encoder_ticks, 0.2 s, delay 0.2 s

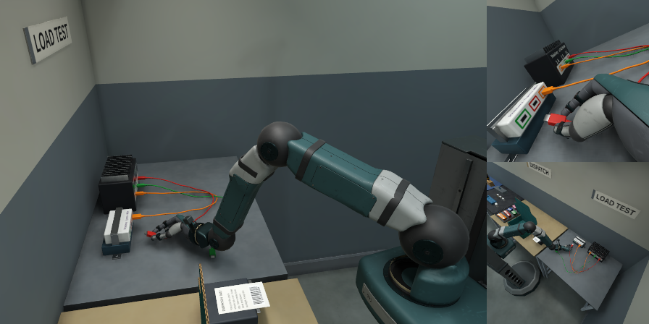R joints 55 65 93 -52 77, 504 -563 29, 90 -25 -36, -27 -96 0, 5, tips 15 32 125, 16 60 126, 7 44 66. Torso joints 663. Base. Camera 580 384 705, -32 -84 -43, -93 36 0
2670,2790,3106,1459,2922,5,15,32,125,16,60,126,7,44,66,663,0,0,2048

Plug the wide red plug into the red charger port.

2651,2871,2990,1443,2967,0,16,40,123,17,53,123,7,44,67,663,0,0,2048
